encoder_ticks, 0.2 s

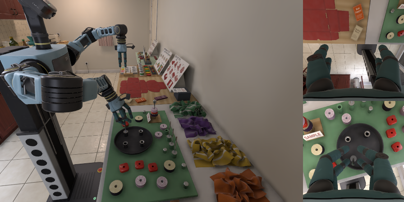R joints 102 47 -115 135 -125 81 20, 426 -158 991, 48 -13 -87, -27 -96 0, 17, tips 19 -17 131, 19 16 131, -19 17 131, -19 -17 131. L joints 144 68 -124 113 113 -98 131, 402 305 1170, 0 0 -100, 0 -100 0, 112, tips 19 66 131, 19 -66 131, -19 -66 131, -19 66 131. Torso joints 758. Base. Camera 455 -787 1444, 13 87 -48, 99 -14 2
3203,2578,742,3579,623,2971,2270,17,19,-17,131,19,16,131,-19,17,131,-19,-17,131,3684,2822,633,3337,3336,932,3540,112,19,66,131,19,-66,131,-19,-66,131,-19,66,131,758,0,0,2048

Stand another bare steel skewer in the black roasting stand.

3210,2581,748,3583,633,2975,2266,18,19,-16,131,19,17,131,-19,17,131,-19,-17,131,3684,2822,633,3337,3336,932,3540,112,19,66,131,19,-66,131,-19,-66,131,-19,66,131,758,0,0,2048
